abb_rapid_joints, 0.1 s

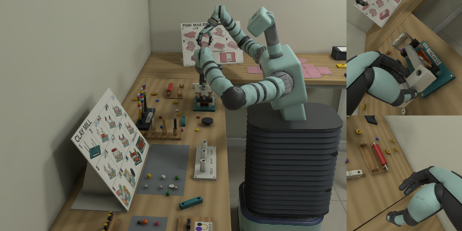R joints 46 86 21 111 141 -124 56, 454 -361 228, 0 0 -100, 91 42 0, 42, tips 13 12 105, 20 66 105, 5 67 105. L joints 88 73 -42 119 138 -86 11, 449 120 144, 1 1 -100, -13 99 1, 12, tips 13 -24 104, 21 -49 105, 5 -49 105. Torso joints 129. Base. Camera 410 1788 783, 10 -90 -43, -99 -10 -2
T_ROB_R: MoveAbsJ [45.8,85.8,20.8,111.1,140.9,-123.6,55.5], vmax, fine, tool0;
T_ROB_R: g_MoveTo 42.2;
T_ROB_R: Set_thumb [12.8,11.7,104.6];
T_ROB_R: Set_index [19.6,66.2,105.3];
T_ROB_R: Set_middle [5.3,66.7,105.4];
T_ROB_L: MoveAbsJ [87.9,73.1,-42.4,118.7,137.5,-85.8,10.7], vmax, fine, tool0;
T_ROB_L: g_MoveTo 12.1;
T_ROB_L: Set_thumb [12.7,-24.3,104.1];
T_ROB_L: Set_index [21.4,-48.9,104.7];
T_ROB_L: Set_middle [4.6,-49.0,104.6];
Set_torso [129.2];
Set_base [0.0,0.0,0.0];

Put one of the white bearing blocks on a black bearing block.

T_ROB_R: MoveAbsJ [45.7,85.8,20.9,111.1,141.0,-123.6,55.6], vmax, fine, tool0;
T_ROB_R: g_MoveTo 42.5;
T_ROB_R: Set_thumb [12.9,11.4,104.5];
T_ROB_R: Set_index [19.6,66.1,105.3];
T_ROB_R: Set_middle [4.9,67.3,105.3];
T_ROB_L: MoveAbsJ [93.0,65.2,-45.1,115.9,137.4,-87.8,11.9], vmax, fine, tool0;
T_ROB_L: g_MoveTo 0.3;
T_ROB_L: Set_thumb [15.9,-51.2,92.2];
T_ROB_L: Set_index [17.3,-36.2,99.4];
T_ROB_L: Set_middle [4.1,-36.9,98.5];
